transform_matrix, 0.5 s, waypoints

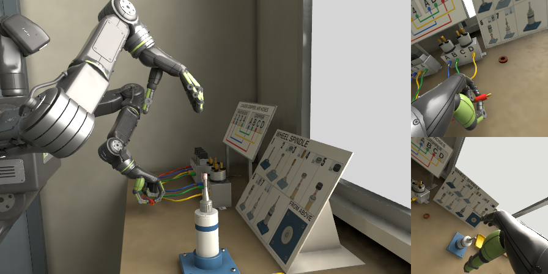R 430 -264 368, 0 0 -100, 100 0 0, 96, tips 15 -12 123, 21 106 124, 4 106 125, -13 107 122, -28 104 102. L 382 51 33, 7 -24 -97, -96 -29 1, 2, tips 17 -34 106, 18 -58 108, 7 -43 67, -10 -40 60, -21 -40 55. Base. Camera 352 -1050 418, 19 97 -15, 98 -20 -3
right matrix: 0.001 1.000 -0.001 0.430 1.000 -0.001 0.001 -0.264 0.001 -0.001 -1.000 0.368; gripper: 0.096; thumb: 0.015 -0.012 0.123; index: 0.021 0.106 0.124; middle: 0.004 0.106 0.125; ring: -0.013 0.107 0.122; little: -0.028 0.104 0.102
left matrix: 0.286 -0.956 0.066 0.382 -0.926 -0.293 -0.239 0.051 0.247 0.007 -0.969 0.033; gripper: 0.002; thumb: 0.017 -0.034 0.106; index: 0.018 -0.058 0.108; middle: 0.007 -0.043 0.067; ring: -0.010 -0.040 0.060; little: -0.021 -0.040 0.055
base: 0.000 0.000 0.000

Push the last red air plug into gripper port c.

right matrix: 0.002 1.000 -0.001 0.430 1.000 -0.002 -0.001 -0.264 -0.001 -0.001 -1.000 0.368
left matrix: 0.600 -0.790 0.125 0.429 -0.763 -0.613 -0.206 0.063 0.239 0.028 -0.971 0.065; gripper: 0.000; thumb: 0.018 -0.037 0.104; index: 0.019 -0.052 0.105; middle: 0.007 -0.044 0.064; ring: -0.010 -0.040 0.058; little: -0.021 -0.041 0.052
